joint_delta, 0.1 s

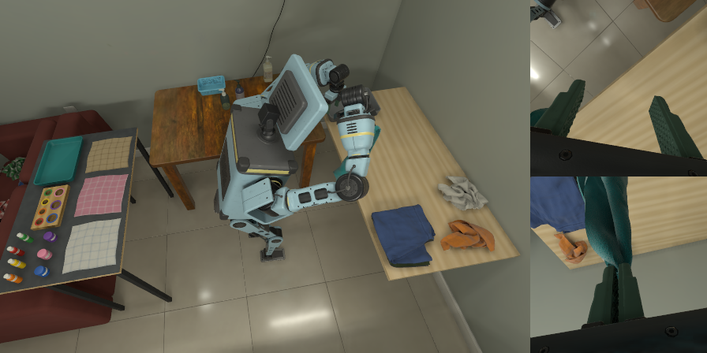R joints 139 19 -65 87 88 -115 68, 466 -85 1378, 51 1 -86, 0 100 0, 3. L joints 116 48 -68 103 101 -115 4, 450 262 1174, 1 0 -100, 81 59 1, 68. Torso joints 465. Base. Camera -29 -785 2207, 5 55 -83, 99 -15 -4

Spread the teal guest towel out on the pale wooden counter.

R500499499497499500499497 L500499499497499500498500 B541512499
